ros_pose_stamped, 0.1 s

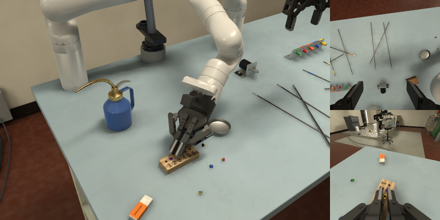R 533 -166 44, 41 -71 -57, -86 -50 0, 9. L 460 246 266, 0 0 -100, 0 -100 0, 85. Camera 992 -425 577, -71 34 -62, 44 90 0
right_pose: {position: {x: 0.5331, y: -0.1662, z: 0.0438}, orientation: {x: 0.767, y: -0.441, z: 0.403, w: 0.233}}
right_gripper: {position: 0.0086}
left_pose: {position: {x: 0.4598, y: 0.2460, z: 0.2664}, orientation: {x: -1.000, y: 0.000, z: 0.000, w: 0.000}}
left_gripper: {position: 0.0854}

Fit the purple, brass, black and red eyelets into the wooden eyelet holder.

right_pose: {position: {x: 0.5322, y: -0.1670, z: 0.0432}, orientation: {x: 0.767, y: -0.441, z: 0.403, w: 0.233}}
right_gripper: {position: 0.0064}
left_pose: {position: {x: 0.4598, y: 0.2461, z: 0.2665}, orientation: {x: -1.000, y: 0.000, z: 0.000, w: 0.000}}
